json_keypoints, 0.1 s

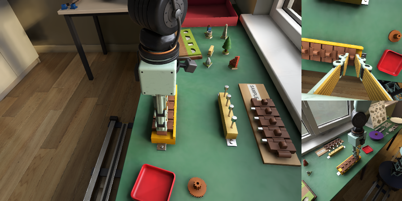R 661 162 67, -1 1 -100, -62 -79 0, 24. Base. Camera 467 -161 527, 32 64 -70, 85 -52 -8
{"arm": {"points": [661.9, 161.2, 187.2, 674.2, 179.6, 67.3, 647.3, 145.3, 67.2]}, "base": [0.0, 0.0, 0.000]}

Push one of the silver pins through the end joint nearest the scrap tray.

{"arm": {"points": [661.9, 161.3, 194.2, 674.2, 179.6, 74.3, 647.3, 145.3, 74.2]}}
